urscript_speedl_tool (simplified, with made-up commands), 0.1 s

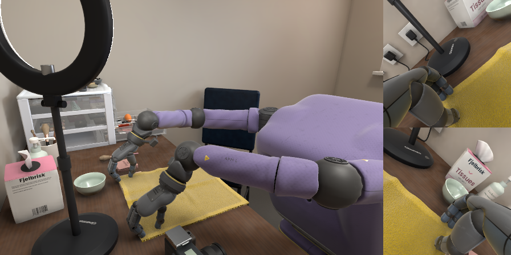R -226 397 702, 1 100 -1, -88 0 -47, 26, tips 17 19 105, 26 61 106, 7 61 106. L -99 401 463, -1 100 1, 88 1 48, 27, tips 17 -19 106, 26 -61 106, 7 -61 106. Camera 420, 0 30 95, 100 -1 0

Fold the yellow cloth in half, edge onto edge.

right: speedl(in_tool([0.000, 0.000, 0.000, 0.00, 0.00, 0.00]), a=5)
right: rq_move(176)
right: set_thumb([0.000, 0.000, 0.000])
right: set_index([0.000, 0.000, 0.000])
right: set_middle([0.000, 0.000, 0.000])
left: speedl(in_tool([0.000, 0.003, 0.016, 0.00, 0.00, 0.00]), a=5)
left: rq_move(173)
left: set_thumb([0.000, 0.000, 0.000])
left: set_index([0.000, 0.000, 0.000])
left: set_middle([0.000, 0.000, 0.000])
